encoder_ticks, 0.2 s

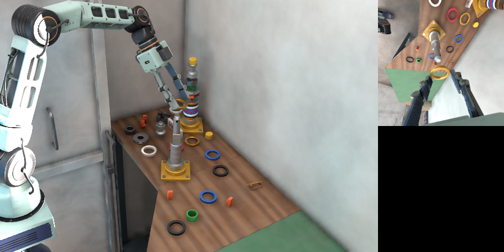R joints -30 23 -10 87 -33 68 92, 580 54 312, 28 -50 -82, 86 50 -1, 56. Torso joints 332. Base. Camera -78 -1026 1092, 45 69 -57, 85 -52 4
1706,2304,1929,3041,1674,2825,3095,56,332,0,0,2048

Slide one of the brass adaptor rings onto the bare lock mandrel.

1699,2317,1930,3042,1671,2817,3110,45,332,0,0,2048
